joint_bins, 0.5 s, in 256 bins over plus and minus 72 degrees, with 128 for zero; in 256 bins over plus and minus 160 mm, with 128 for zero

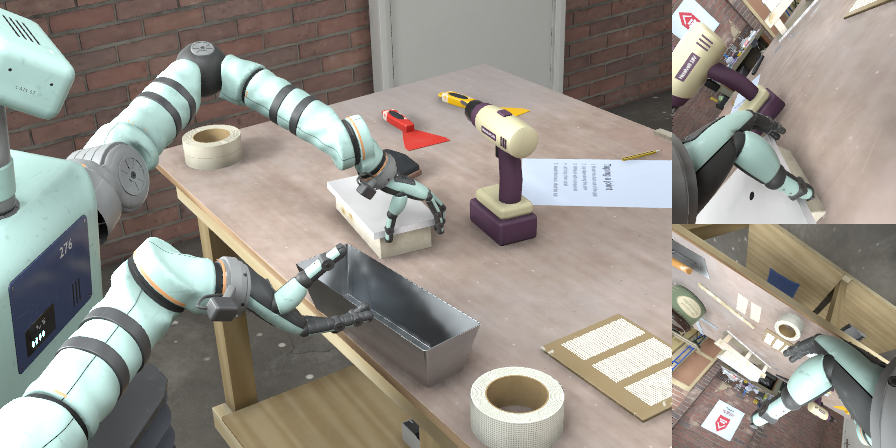R joints 85 67 -54 132 63 -67 -87, 516 -64 289, 84 47 27, 16 28 -95, 81, tips 13 -9 104, 18 87 105, 3 87 105. L joints 25 105 -33 110 78 -59 86, 461 508 47, 1 0 -100, -85 -52 -1, 76, tips 11 5 104, 18 -83 105, 4 -83 105. Torso joints 232. Camera 777 -921 823, -27 85 -46, 96 26 -7

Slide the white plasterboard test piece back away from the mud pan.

128 128 128 128 128 128 128 255 128 128 128 128 128 128 128 128 128 124 135 125 124 129 136 129 233 129 127 128 128 128 128 127 128 128 128
